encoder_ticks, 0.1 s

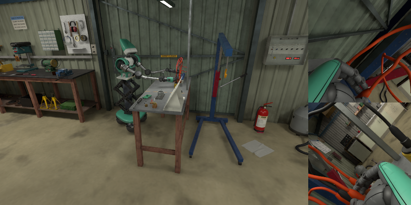R joints 66 4 -51 33 48 8 86, 806 -14 950, 53 85 -2, 85 -53 0, 11, tips 15 30 124, 22 56 126, 6 56 124, -10 43 56, -22 42 51. L joints 48 5 11 62 -7 -23 85, 794 337 953, 89 -39 -24, -41 -91 0, 9, tips 13 -29 125, 25 -54 125, 6 -54 126, -10 -43 55, -22 -42 51. Torso joints 233. Base. Camera 1364 -2312 1574, -34 85 -39, 93 35 -4
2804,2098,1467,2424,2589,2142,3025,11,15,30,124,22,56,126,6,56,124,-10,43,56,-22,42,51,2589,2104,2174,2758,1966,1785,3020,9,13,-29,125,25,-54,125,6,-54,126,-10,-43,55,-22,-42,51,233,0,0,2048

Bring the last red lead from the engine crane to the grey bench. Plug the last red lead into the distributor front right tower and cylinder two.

2771,2116,1521,2487,2585,2109,2980,13,16,30,123,21,59,126,6,58,124,-10,43,56,-21,42,51,2575,2115,2163,2787,1976,1767,3029,11,15,-29,124,25,-55,125,8,-56,126,-10,-43,55,-21,-41,51,233,0,0,2048
